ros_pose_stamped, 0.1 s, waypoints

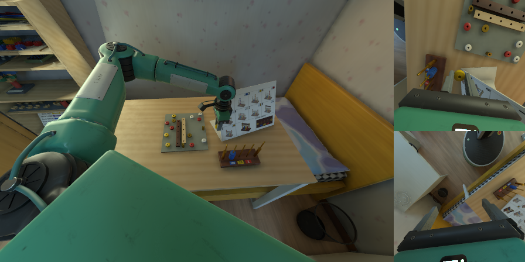R 375 -418 463, 0 0 -100, 0 100 0, 110. L 550 135 174, 0 1 -100, 83 56 0, 26. Base. Head 27 51. Camera 122 34 661, 56 29 -78, 45 -89 0
right_pose: {position: {x: 0.3750, y: -0.4181, z: 0.4633}, orientation: {x: 0.000, y: -1.000, z: -0.001, w: 0.001}}
right_gripper: {position: 0.1100}
left_pose: {position: {x: 0.5503, y: 0.1346, z: 0.1737}, orientation: {x: -0.467, y: -0.884, z: -0.003, w: 0.003}}
left_gripper: {position: 0.0261}
base: {forward: 0.0000, left: 0.0000, turn_left: 0.000}
head: {pan: 0.470, tilt: 0.888}

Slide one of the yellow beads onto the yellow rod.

right_pose: {position: {x: 0.3746, y: -0.4182, z: 0.4636}, orientation: {x: 0.000, y: -1.000, z: 0.000, w: 0.001}}
left_pose: {position: {x: 0.5428, y: 0.0821, z: 0.1879}, orientation: {x: -0.447, y: -0.895, z: 0.000, w: 0.003}}
left_gripper: {position: 0.0000}
base: {forward: -0.0002, left: 0.0002, turn_left: 0.000}
head: {pan: 0.467, tilt: 0.888}
